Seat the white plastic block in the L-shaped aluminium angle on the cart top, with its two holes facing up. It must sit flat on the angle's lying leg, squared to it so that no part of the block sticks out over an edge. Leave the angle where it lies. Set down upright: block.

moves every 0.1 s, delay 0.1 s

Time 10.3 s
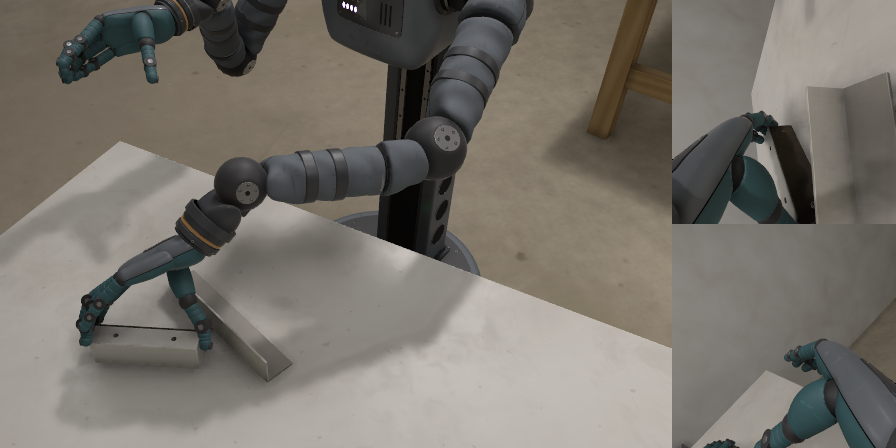C543 R424630462494525403401488503096t515488623i521606624m504606625r487607622l472604602e453674549 L445675383495577436600500492096t514521617i521381615m503381618r488388619l472391599e532640434

L502493501500503501500
L503484501500507500500
L504470501499512501500t499466508
L505461502499515501500t496466508
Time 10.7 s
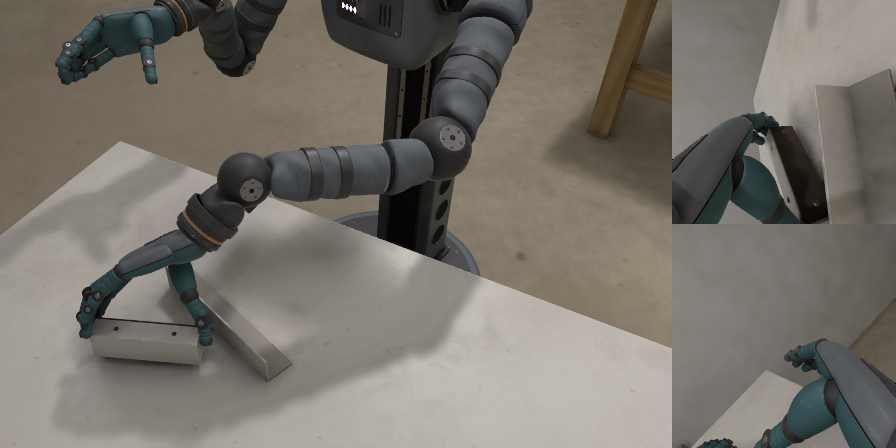C543 R423630462494526403401488503096t515488623i521606624m504606625r487607622l472604602e453674549 L445671384490577437599500484096t518522618i522381616m504382620r488389619l471392599e534639433

L509458504500516501500
L514460507500517500500
L523470512500517500500
L530483517500517500500t497466508m502518504
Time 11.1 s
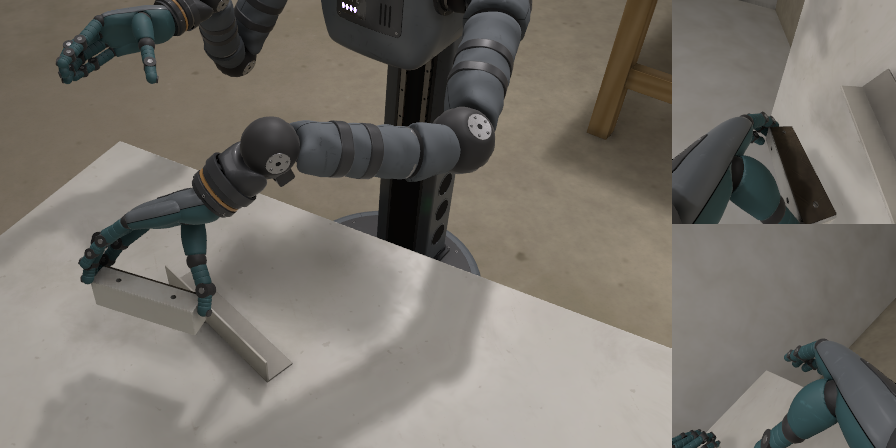C543 R423630462494525403401488503096t515488623i521606624m504606625r487607622l472604602e453674549 L449653386473576441591500460096t516522618i522381617m503382620r488389619l471392599e540633429

L534501518501517500500e534506495
L534513518501517500500
L530520516500515499500
L524520514500513499500
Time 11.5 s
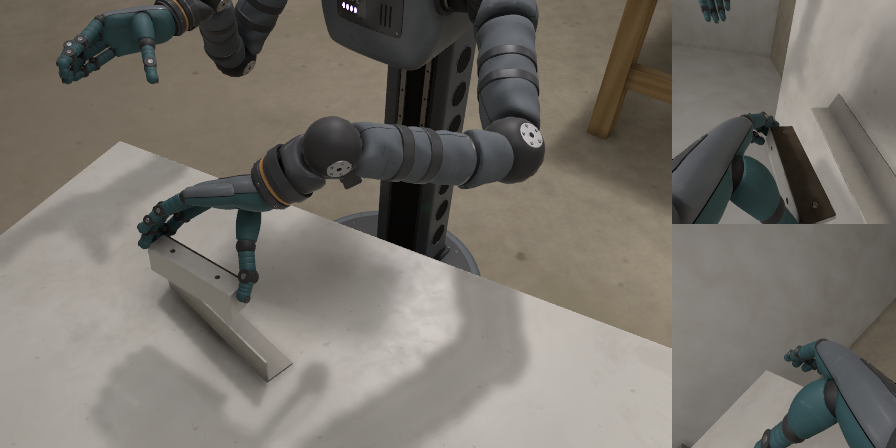C543 R424630462494525403401488503096t515488623i521606624m504606625r487607622l472604602e453674549 L462655394459576450578501437096t515522617i522382617m504382620r488389619l471392599e555635427

L518516510501510500500
L513510507501507500500
L507505504t498467507i497526507m501519503
hold
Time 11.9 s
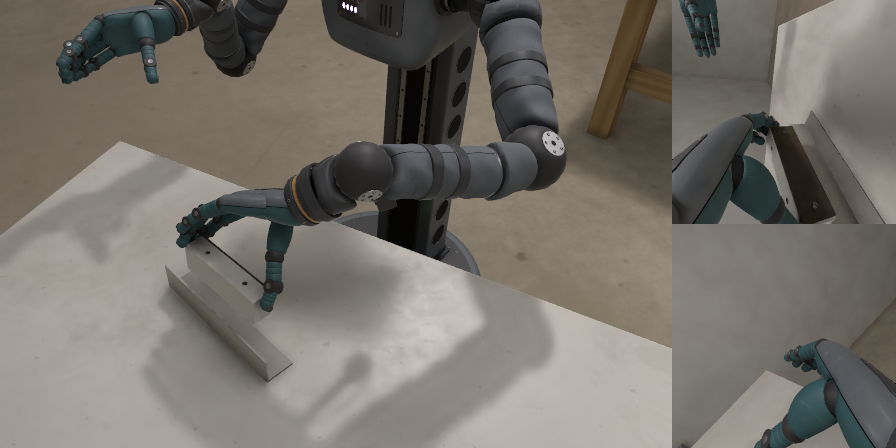C543 R424630462494526404401488503096t515488623i521606624m504606625r487607622l472604602e453674549 L469661398452576456569501427096t515522617i522382617m504382620r488389619l471392599e562639429

hold
hold
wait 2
L500499502t497469507i498527508m502520503
hold
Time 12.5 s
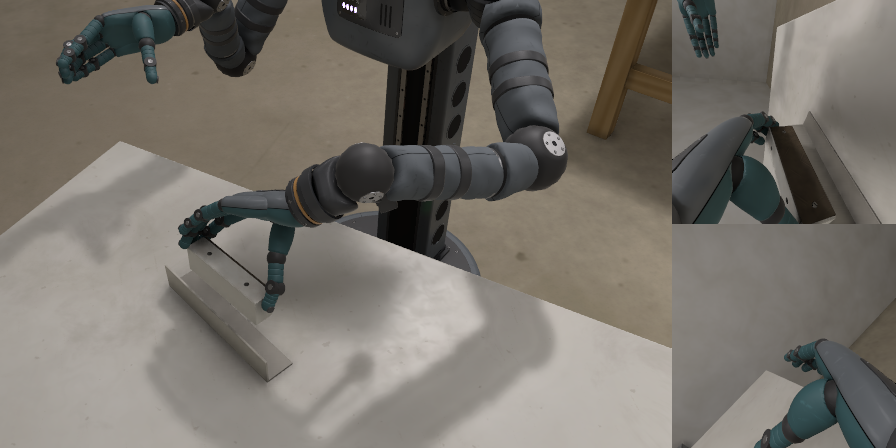C543 R424630462494526403401488503096t515488623i521606624m504606625r487607622l472604602e453674549 L469661398453577456569501427096t515522617i522381616m504382620r488389619l471392599e563639429

hold
hold
L498508498500502499500
L496516495500503498500
L495519494501502498500
